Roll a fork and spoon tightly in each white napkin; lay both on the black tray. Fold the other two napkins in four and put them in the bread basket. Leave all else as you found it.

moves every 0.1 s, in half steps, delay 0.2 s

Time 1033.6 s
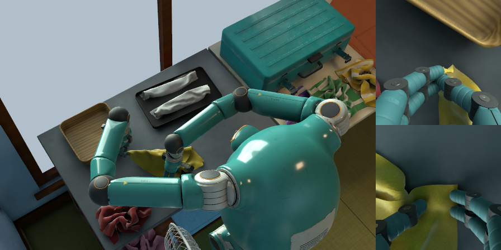C558 R497916453498600497458497410028t500477645i512522647m488522647e559845495 L450897467499600497548503588000t500505646i512499646m488497648e446826395

R500506498t500505500i500495500m500495500
Rt500506500i500495500m500495500
Ri500495500m500495500
R500504498t500506500i500495500m500495500
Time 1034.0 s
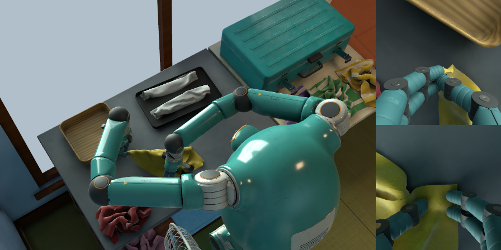C558 R497916454499600497457497410021t500479646i512517647m488517647e559845495 L450897467499600497548503588000t500505646i512499646m488497648e446826395

Rt500506500i500495500m500495500
Rt500506500i500495500m500495500
Rt500506500i500494500m500494500
Rt500506500i500494500m500494500
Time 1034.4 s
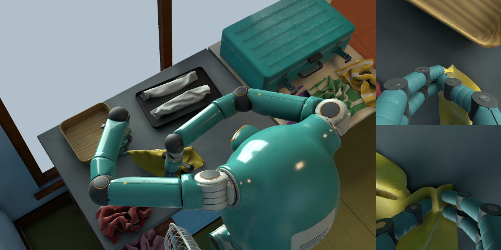C558 R497916454498600497458497409010t500484646i512512647m488512647e559845495 L450897467499600497548503588000t500505646i512499646m488497648e446826395

R500506498t500506500i500494500m500494500
Rt500506500i500494500m500494500
Rt500507499i500494499m500494499
R500506498t500508496i500493497m500494497
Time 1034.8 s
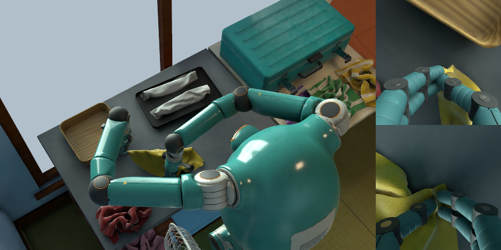C558 R497916454498600497458497410000t500489646i512506647m488506647e559845495 L450897467499600497548503588000t500505646i512499646m488497648e446826395

R500506498t500519491i500485493m500485493
Rt500528484i500478488m500478488
R500504498t500530482i500477487m500477487
hold
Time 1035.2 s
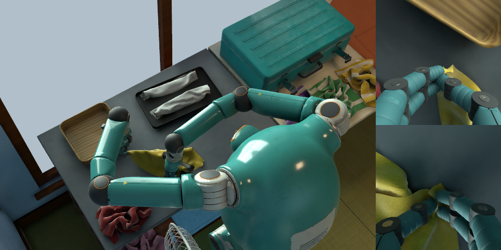C558 R497916454498600497458496410000t500490647i512505648m488505648e559845495 L450897467499600497548503588000t500505646i512499646m488497648e446826395

Rt500528483
R500506498
hold
hold
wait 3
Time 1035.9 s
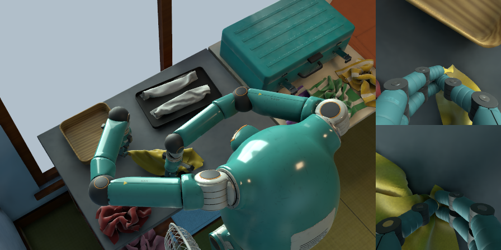C558 R497916453498600497458496410000t500491646i512504647m488503647e560845495 L450897467499600497548503588000t500505646i512499646m488497648e446826395

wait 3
R500504500
hold
hold
R502490500
R504478500498498500500
R506464504498496500500
R510454507500494500500
R513450509502492500500
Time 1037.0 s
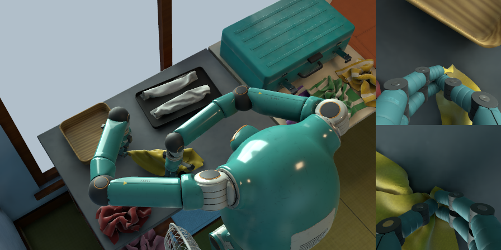C558 R498914454498600496458496409000t500491646i512503647m488503647e560845496 L450897467499600497548503588000t500505646i512499646m488497648e446826395

R515454509502492500500
R513462509500494498500
R512474507500496498500
R506488504
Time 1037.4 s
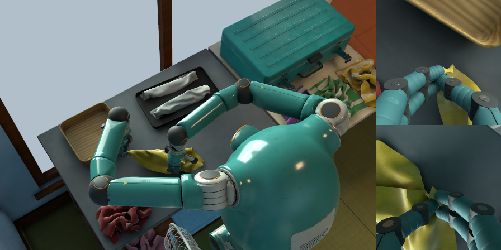C558 R500904455498600497463496407000t500491646i512503647m488503647e561840501 L450897467499600497548503588000t500505646i512499646m488497648e446826395

hold
R500500500
hold
hold
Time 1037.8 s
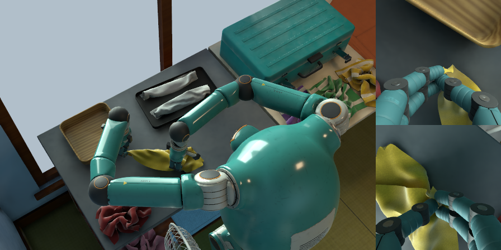C558 R501900456499600497465497407000t500491646i512503647m488503647e561838502 L450897467499600497548503588000t500505646i512499646m488497648e446826395

hold
hold
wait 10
R510488505500496500500 L508490505500496500500
R521472510502490500500 L517480509502490500500
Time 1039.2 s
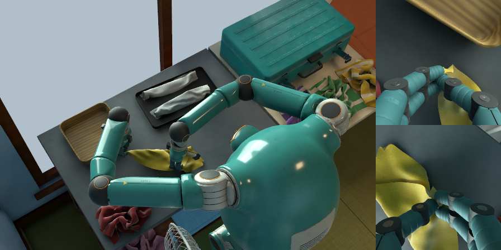C558 R502900456499600497464497407000t500491646i512503647m488503647e561838502 L450897467499600497548503588000t500505646i512499646m488497648e446826395

R533460515502488500500 L525468514502484500500
R541454517502486498500 L529462514502480498500
R543452519502484498500 L533460515502480498500
R542452521502484498500 L535462513502480498500
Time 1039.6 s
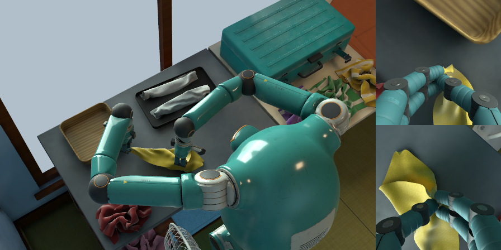C558 R507894458499600498471498404000t500491646i512503647m488503647e563835506 L453892469499600498540502592000t500505646i512499646m488497648e446825396

R542454523502484498500 L533460513502478500500
R542456523502484498500 L533460511502478500500
R544458525502484498500e529470534 L535460511500480498500
R544458527500484498500 L537462509500482498500
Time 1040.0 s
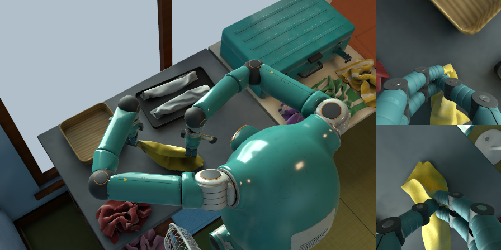C558 R516884463499600500483500401000t500491646i512503647m488503647e569830514 L461883472499600500525500597000t500505646i512499646m488497647e446823399

R544458529500484498500 L540462507500482500500
R544460529500484500500 L538462503500480500500
R546460530500484500500 L540460501500480500500
R546460532500486498500 L542460499500482500500
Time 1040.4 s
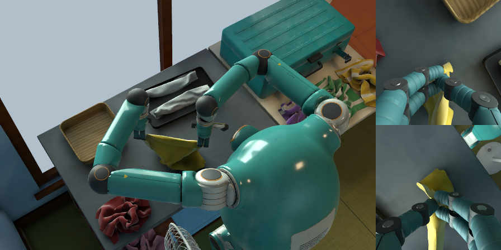C558 R526874469500600500495500400000t500491646i512503647m488503647e575824521 L469875474500600500511500599000t500505646i512498646m488497647e446820402

R546462532500486498500 L542460497500482500500
R546464534500484498500e548464530 L544460497500482498500
R548464534500484500500e554450528 L546462498500482498500
R548464534500486500500e556458526 L546464496498482500500
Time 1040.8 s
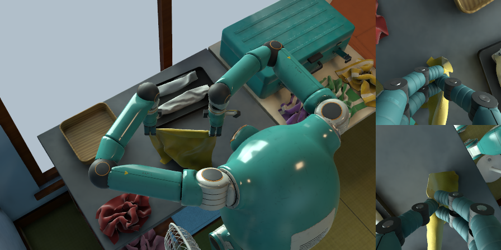C558 R536866476500600500506500400000t500491646i512503647m488503647e585820528 L478866473500600500497500600000t500505646i512498646m488498647e446817406

R548466532500486498500 L548464498498480500500
R546466534500484498500 L548466500500482500500
R546466534500484500500 L550466500500482500500
R548468534500484500500 L552468500500482500500
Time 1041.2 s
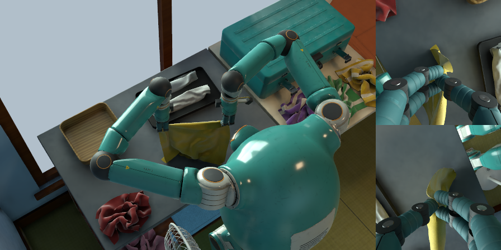C558 R546858483500600500517500402000t500491646i512503647m488503647e596812534 L488858473500600500483500599000t500505646i512498647m488498647e447814411

R549470536500482498500e567464513 L554468502500482500500e513470535
R549468536500482498500e571456510 L556468500500484498500e516454531
R547468536500484500500e570472505 L558470500500484498500e517458533
R549472536500484498500e568488505 L560472501500482500500
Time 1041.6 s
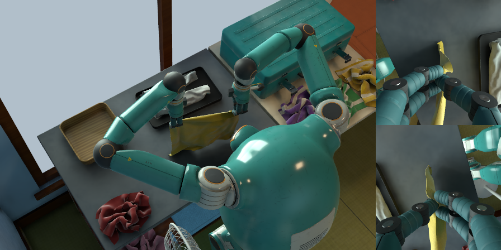C558 R556851490500600500530500405000t500491646i512503647m488503647e610807537 L499851473499600500471500596000t500504646i512498647m488498647e449810418

R549472538500484498500 L560472501500482500500
R549472538500484500500 L562472501498484498500
R549472538500484500500 L564472501498484498500
R547474536500484498500 L564474501500484500500
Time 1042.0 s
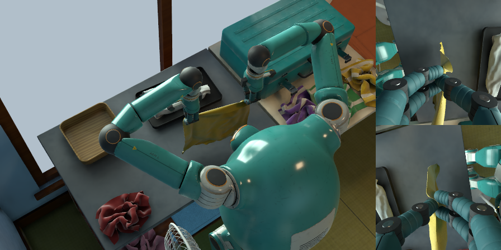C558 R567845498500600500541500409000t500491646i512503647m488503647e625803538 L512845473500600500459500591000t500504646i512498647m488498647e454802427

R540480531500486498500e559482489 L554480500500486500500
R528486522500490498500e549474488 L538486501500490500500
R513492511e529480492 L518492501
R504498504500498500500e510494497 L506498500500498498500
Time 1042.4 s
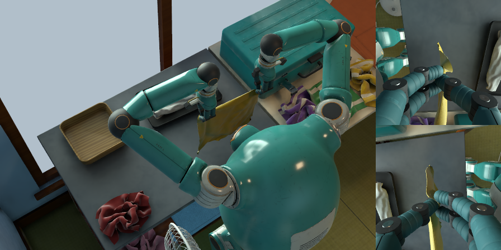C558 R576840505500600500551500414000t500491646i512503647m488503647e639801537 L525840473499600500450500586000t500504646i512498647m488498647e460797437

hold
hold
hold
hold
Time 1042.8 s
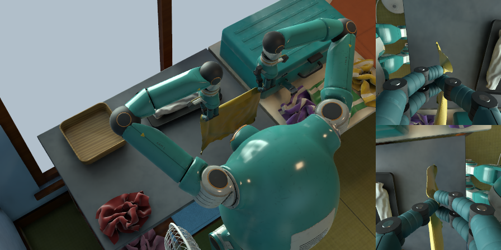C558 R577839506500600500552500415000t500491646i512503647m488503647e643799536 L526839473500600500448500586000t500504646i512498647m488498647e462796438

hold
hold
hold
hold
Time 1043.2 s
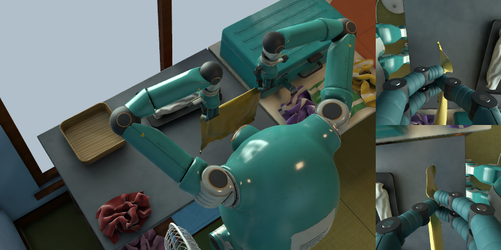C558 R577839506500600500552500415000t500491646i512503647m488503647e643799536 L526839473500600500448500586000t500504646i512498647m488498647e462796438

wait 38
R500510500 L498510500
R498520500 L498520500
R498524500 L498524500
R500524500500500502500 L498524498
R500526500 L496526498500498502500
R500526502 L496526502
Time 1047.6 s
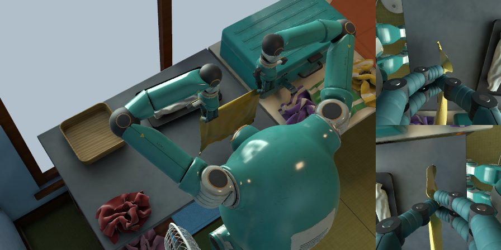C558 R577843506500600500552500415000t500491646i512503647m488503647e642800536 L526843473500600500448500586000t500504646i512498647m488498647e461798438

R498528506 L496528506
R495528510 L493530510
R491530515502502500500 L491530513
R486530519 L486530519
